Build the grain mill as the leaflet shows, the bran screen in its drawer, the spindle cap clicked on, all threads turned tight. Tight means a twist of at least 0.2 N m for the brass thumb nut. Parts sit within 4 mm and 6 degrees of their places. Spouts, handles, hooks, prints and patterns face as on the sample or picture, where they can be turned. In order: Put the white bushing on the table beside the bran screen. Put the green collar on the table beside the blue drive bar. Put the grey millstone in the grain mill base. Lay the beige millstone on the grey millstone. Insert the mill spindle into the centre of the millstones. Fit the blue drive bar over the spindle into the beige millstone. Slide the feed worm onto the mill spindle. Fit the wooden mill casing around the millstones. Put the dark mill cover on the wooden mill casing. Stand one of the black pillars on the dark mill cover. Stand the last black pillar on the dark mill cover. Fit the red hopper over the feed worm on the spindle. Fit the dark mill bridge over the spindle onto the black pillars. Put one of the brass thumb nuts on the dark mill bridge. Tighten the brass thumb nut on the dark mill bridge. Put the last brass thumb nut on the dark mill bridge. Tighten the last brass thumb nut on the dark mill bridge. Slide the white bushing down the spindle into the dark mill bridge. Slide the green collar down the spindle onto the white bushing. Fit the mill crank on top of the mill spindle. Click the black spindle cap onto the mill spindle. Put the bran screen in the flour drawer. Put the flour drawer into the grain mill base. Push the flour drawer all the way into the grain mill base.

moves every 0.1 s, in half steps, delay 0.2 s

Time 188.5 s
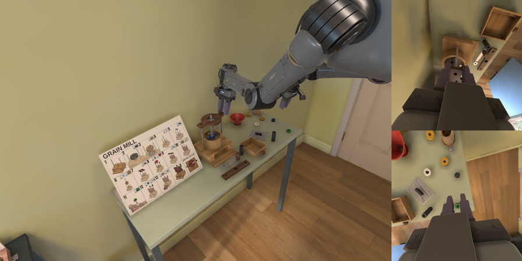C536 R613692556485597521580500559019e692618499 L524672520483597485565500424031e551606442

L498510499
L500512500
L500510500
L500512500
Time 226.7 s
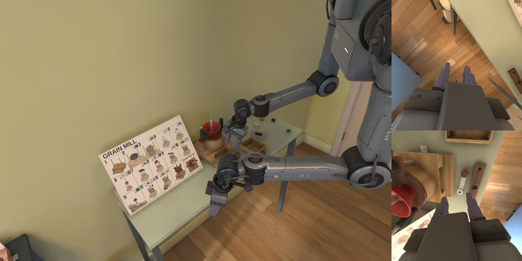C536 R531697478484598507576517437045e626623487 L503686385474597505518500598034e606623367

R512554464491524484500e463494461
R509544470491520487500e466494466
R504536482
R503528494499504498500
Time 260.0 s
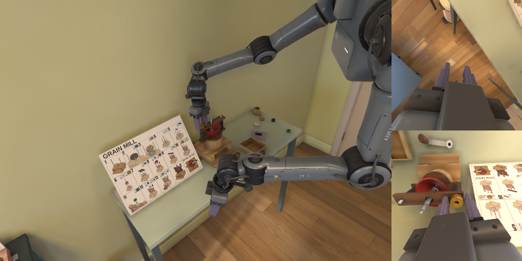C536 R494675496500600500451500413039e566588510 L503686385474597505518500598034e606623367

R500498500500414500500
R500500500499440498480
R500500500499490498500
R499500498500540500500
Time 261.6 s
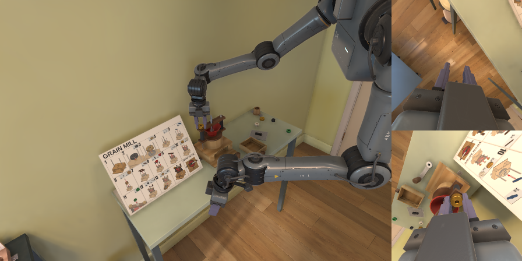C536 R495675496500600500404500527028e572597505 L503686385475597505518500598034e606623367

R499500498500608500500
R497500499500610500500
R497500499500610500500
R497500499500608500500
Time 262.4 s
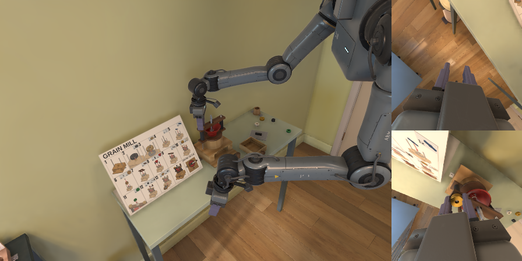C536 R495675496500600500536500593028e583608494 L503686385475597505518500598034e606623367

R498500501500610500500
R498500501500608500500
R498500501500608500500
R498500501500608500500
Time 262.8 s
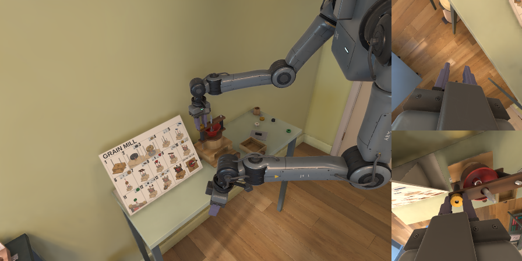C536 R494675496500600500593500536028e584609490 L503686385474597505518500598034e606623367

R498500501500608500500
R500500500500608500500
R500500500500608500500
R500500500500606500500e486492487
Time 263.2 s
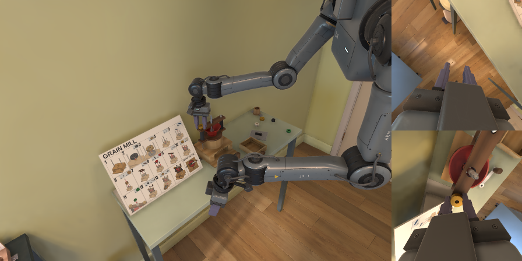C536 R494675496500600500589500454028e583608487 L503686385474597505518500598034e606623367

R500500500500606500500
R500500500500608500500
R500500500500608500500
R500500500500608500500e475478479
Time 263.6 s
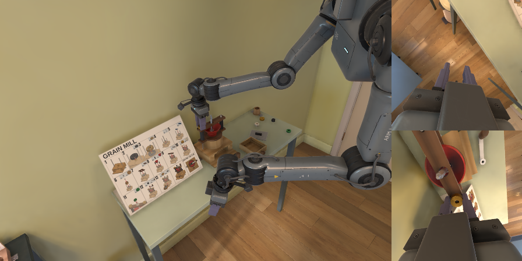C536 R494675496500600500527500404028e579606483 L503686385474597505518500598034e606623367

R500500500500608500500
R500500500500604500500
R499500498500586500500
R499500498500562500500
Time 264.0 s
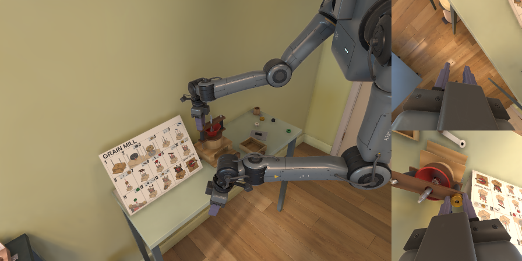C536 R494675496500600500446500416028e573600478 L503686385474597505518500598034e606623367

R501500497500534500500
hold
hold
hold
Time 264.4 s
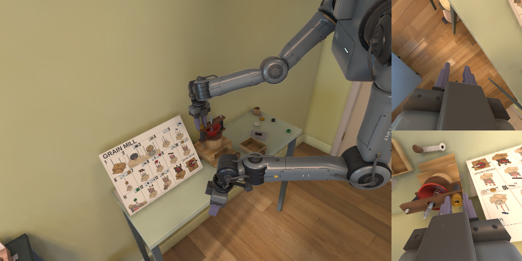C536 R494675496500600500417500444028e570597476 L503686385474597505518500598034e606623367

R502500499500500500500
hold
hold
hold
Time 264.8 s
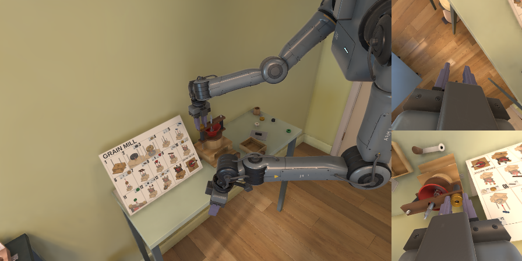C536 R494675496500600500417500444028e570597476 L503686385474597505518500598034e606623367

R502500499500498500511
hold
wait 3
R498500501
hold
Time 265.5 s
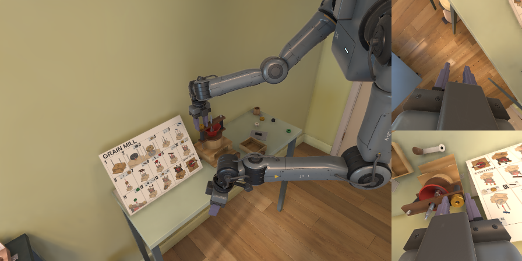C536 R495675496500600500417500444039e570597476 L503686385474597505518500598034e606623367

hold
R498500501500472500500
R497500499500444500500
R500500500500420500500
R500500500500402500500e529530521
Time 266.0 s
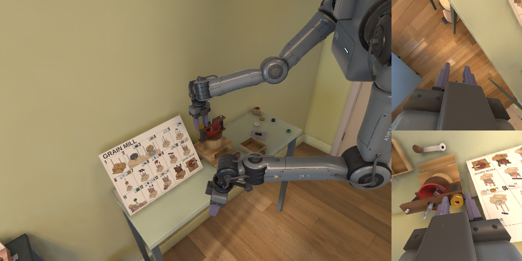C536 R494675496500600500427500432039e571598477 L503686385474597505518500598034e606623367

R500500500500394500500
R502500499498392501500
R499500498498392501500
R500500500500392500500
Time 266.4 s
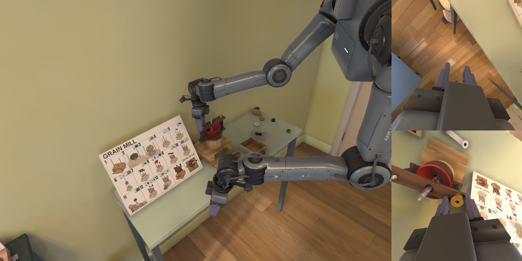C536 R494675496500600501492501400039e577604482 L503686385475597505518500598034e606623367

R500500500500392500500
R501500502498394501500
R500500500498394501500
R500500500500392500500
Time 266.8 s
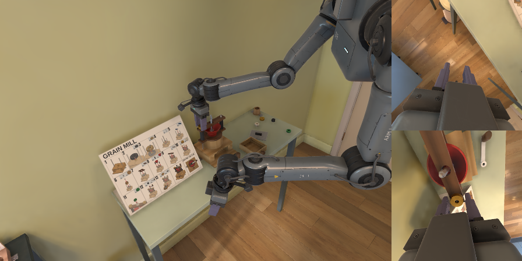C536 R494675496500600500569500428039e582608486 L503686385474597505518500598034e606623367

R500500500500392500500
R498500501500392500500
R500500500500392500500
R500500500498392501500
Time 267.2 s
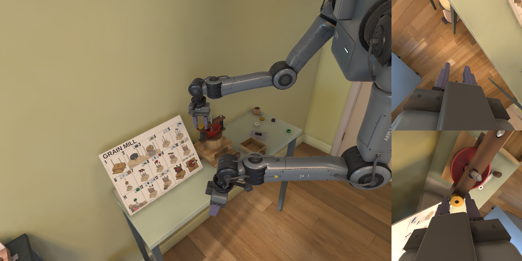C536 R494675496500600501600500502039e584610489 L503686385474597505518500598034e606623367

R500500500497392499500
R500500500499394498500e488490520
R500500500500394500500
R500500500500392500500
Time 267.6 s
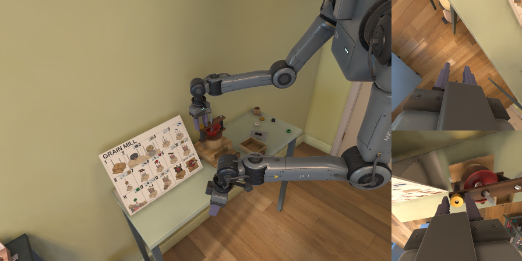C536 R494675496500600500565500576039e583609493 L503686385474597505518500598034e606623367

R500500500500392500500
R497498499500392500500
R500500500499392498500
R500500500499394498500
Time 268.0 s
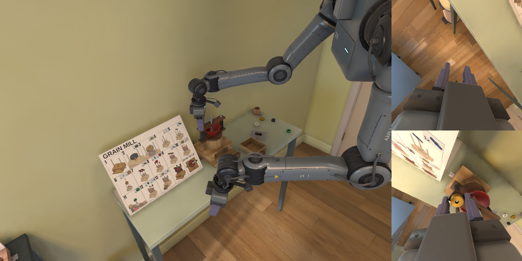C536 R494675496500600501488499599039e580606497 L503686385474597505518500598034e606623367

R500500500500394500500
R500500500500392500500
R500500500499392498500
R498498501499392498500
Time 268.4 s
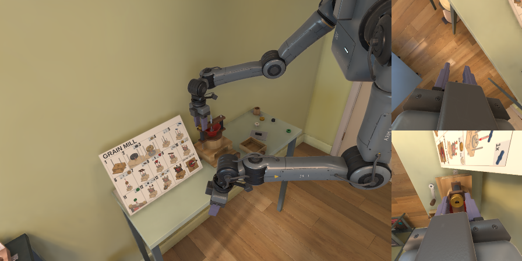C536 R494675496500600501418499558039e574600503 L503686385474597505518500598034e606623367

R500500500500392500500
R500500500500394500500
R500500500499394498500
R498498501500392500500
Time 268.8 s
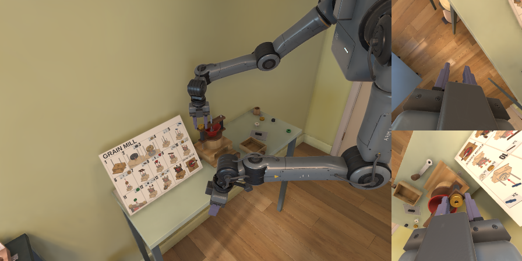C536 R494675496500600501402500478039e569593508 L503686385474597505518500598034e606623367

R500500500498392501500
R502500499499392498500
R500500500500392500500
R497498499500396500480
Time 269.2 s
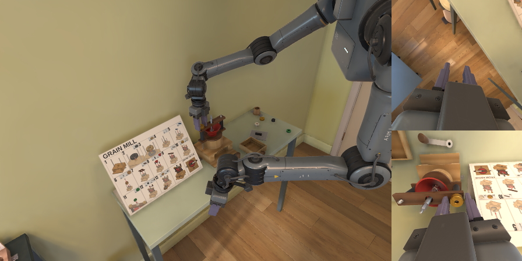C536 R495675496500600500450500413039e566588510 L503686385474597505518500598034e606623367

R500500500500414500500
R499500498500436500500
R502500499500466500500
R500500500500490500500
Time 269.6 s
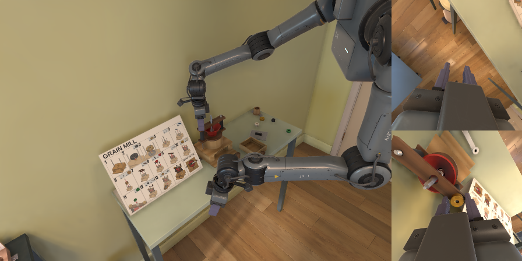C536 R494675496500600500519500402030e564585511 L503686385474597505518500598034e606623367

hold
hold
hold
hold
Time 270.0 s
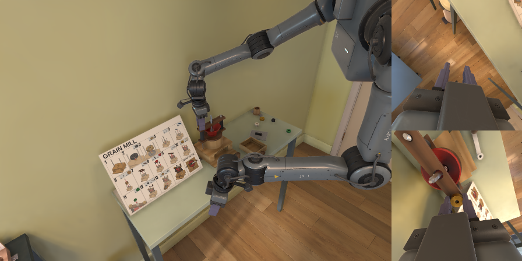C536 R494675496500600500529500404029e564584511 L503686385474597505518500598034e606623367

R500500500500518500500
R500500500500540500500
R500500500500568500500
R500500500500594500500e513520495
R500500500500606500500
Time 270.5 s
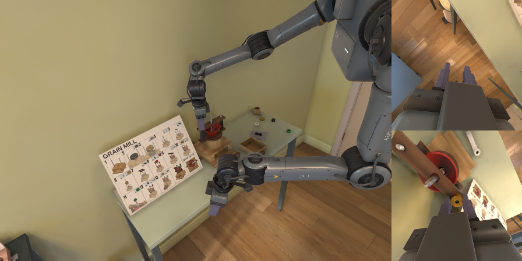C536 R494675496500600500499500400029e564586511 L503686385474597505518500598034e606623367

R500500500500608500500
R500500500500608500500
R501500497500610500500
R499500498500610500500
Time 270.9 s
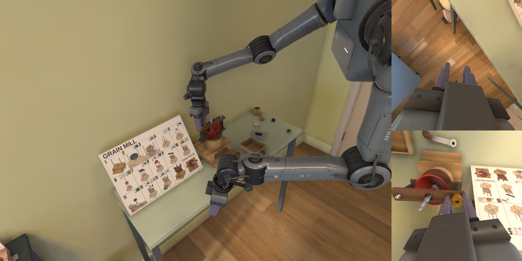C536 R494675496500600500426500433029e567590509 L503686385474597505518500598034e606623367

R499500498500608500500e521528484
R499500498500608500500
R499500498500608500500
R499500498500608500500
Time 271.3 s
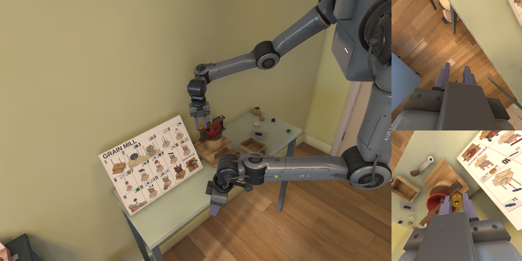C536 R494675496500600500401500510029e571596506 L503686385475597505518500598034e606623367

R499500498501608502500
R499500498501608502500
R499500498501608502500
R497500499501608502500
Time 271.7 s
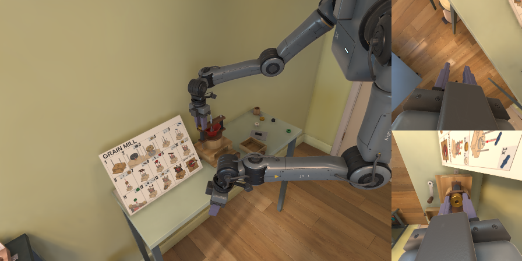C536 R495675496501600500441500580029e576602501 L503686385475597505518500598034e606623367

R497500499501608502500
R497500499501608502500
R497500499501608502500
R497500499501608502500
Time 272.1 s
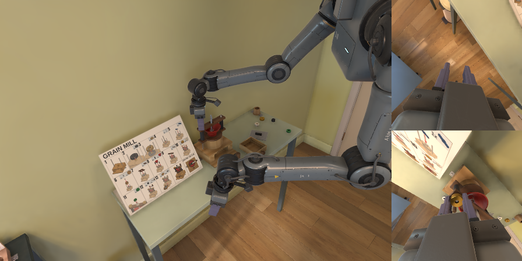C536 R495675496501600500519500598029e581607495 L503686385475597505518500598034e606623367

R498500501501608502500
R498500501501608502500
R498500501503608501500
R498500501502608499500
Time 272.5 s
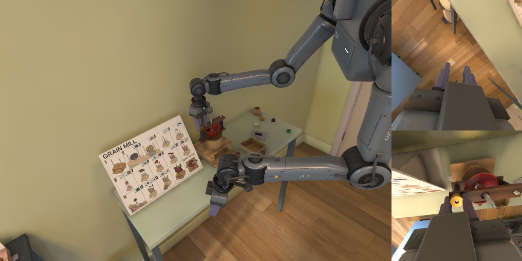C536 R495675496500600499586500551029e584609491 L503686385474597505518500598034e606623367

R498500501500608500500
R498500501500608500500
R500500500500608500500
R500500500500606500500e489494488
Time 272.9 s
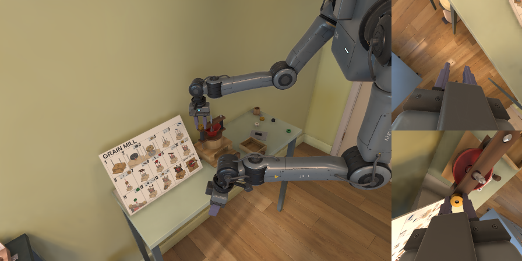C536 R494675496500600500596500471029e583609487 L503686385474597505518500598034e606623367

R500500500500606500500
R500500500500608500500
R500500500500608500500
R500500500500608500500
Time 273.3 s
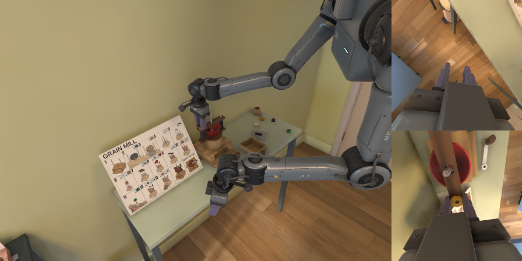C536 R494675496500600500543500410029e580607484 L503686385474597505518500598034e606623367

R500500500500608500500e474478482
R500500500500608500500
R502500499500602500500
R502500499500578500500
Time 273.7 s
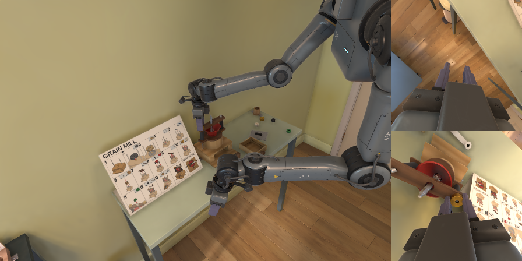C536 R494675496500600500462500408029e574602479 L503686385474597505518500598034e606623367

R502500499500550500500
R501500497499524498500
hold
R501500497500500500500
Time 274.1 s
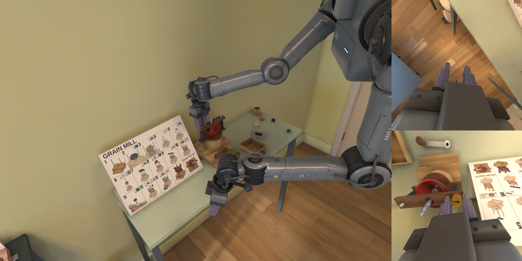C536 R494675496500600500427500432029e571598476 L503686385474597505518500598034e606623367

hold
hold
R501500497500500500510
hold
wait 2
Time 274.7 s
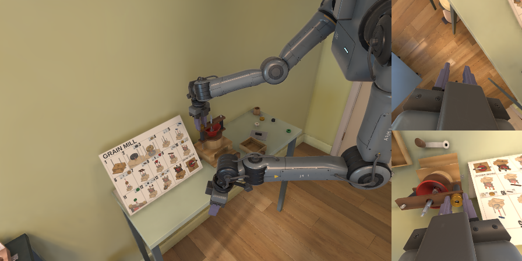C536 R494675496500600501426500433029e571598476 L503686385474597505518500598034e606623367

hold
R500500500500498500500
hold
hold
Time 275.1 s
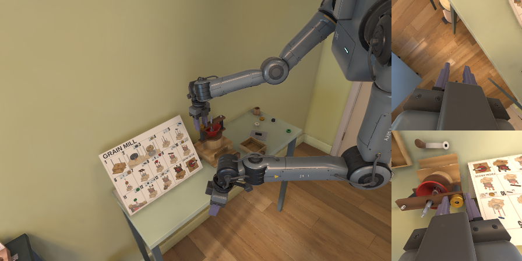C536 R495675496500600500426500432039e571598476 L503686385474597505518500598034e606623367

hold
R500500500500474500500
R500500500500446500500e516518514
R500500500500422500500
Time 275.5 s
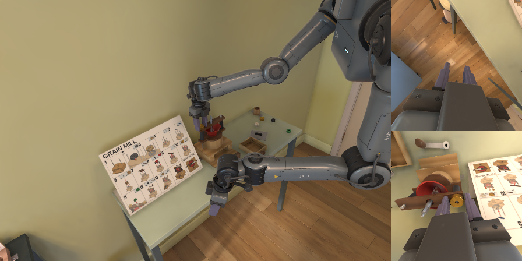C536 R494675496500600500432500427039e571599477 L503686385474597505518500598034e606623367

R501500502500402500500
R498500501500394500500
R500500500500392500500
R500500500498392501500e529524525
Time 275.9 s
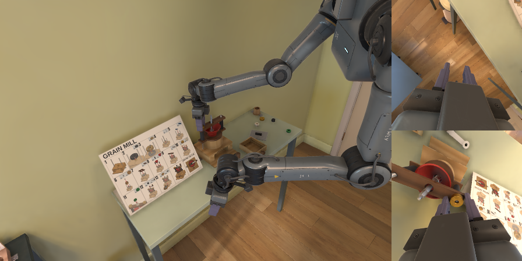C536 R494675496500600501496501400039e576604481 L503686385474597505518500598034e606623367

R500500500498392501500
R501500502500392500500
R500500500500392500500
R500502500500394500500
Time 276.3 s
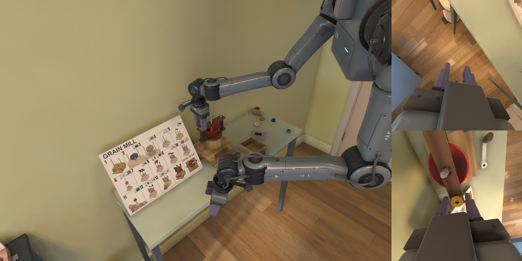C536 R494675496500600501572500430039e582608486 L503686385475597505518500598034e606623367

R500500500498394501500
R500500500497392499500
R500500500500392500500
R500500500500392500500
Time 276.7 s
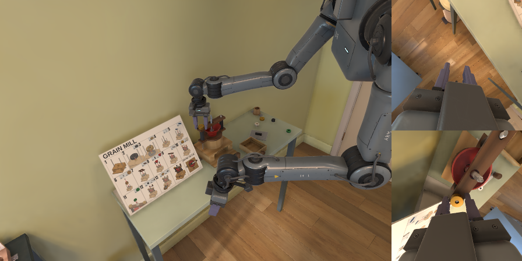C536 R495675496500600500600500506039e584609489 L503686385474597505518500598034e606623367

R500500500500394500500
R498498501500394500500
R498498501499392498500
R500500500499392498500
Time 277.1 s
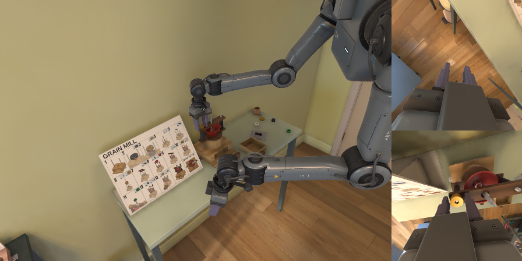C536 R494675496500600501563500578039e584609492 L503686385474597505518500598034e606623367

R500502500498392501500e481484524
R500500500498392501500
R500498500500392500500
R499500498500394500500
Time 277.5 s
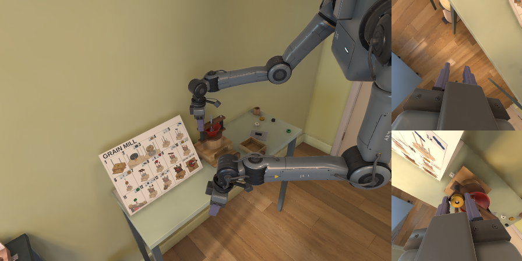C536 R494675496500600500484500599039e580606497 L503686385474597505518500598034e606623367

R500500500499394498500
R500500500499392498500
R499500498500392500500
R500500500500394500500
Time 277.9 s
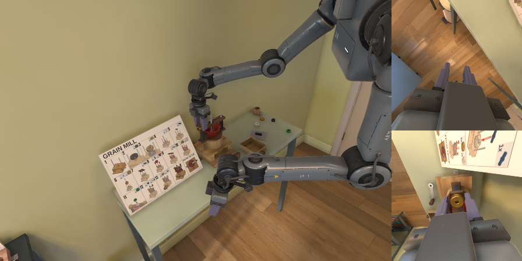C536 R494675496500600500416500555039e574599503 L503686385474597505518500598034e606623367

R500500500500392500500
R500498500500392500500
R500500500500392500500
R501500502500392500500
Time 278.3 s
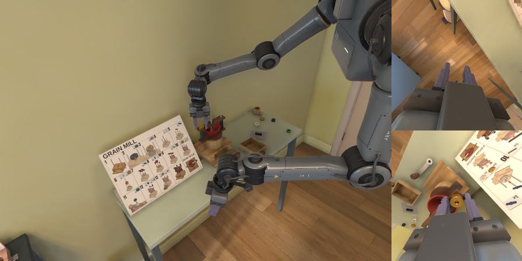C536 R494675496500600500403500475039e569593508 L503686385474597505518500598034e606623367

R500498500499392498500
R500500500499394498500
R497500499500394500500
R500500500500392500500
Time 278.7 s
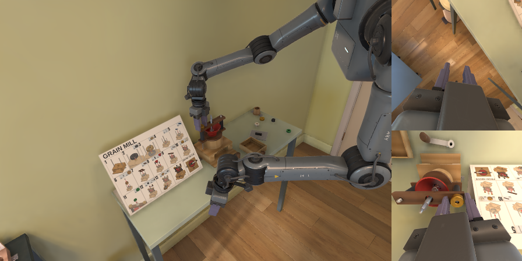C536 R494675496500600500453500412039e566588510 L503686385474597505518500598034e606623367

R500498500500394500481
R500500500500414500500
R499500498500436500500
R500500500500466500500
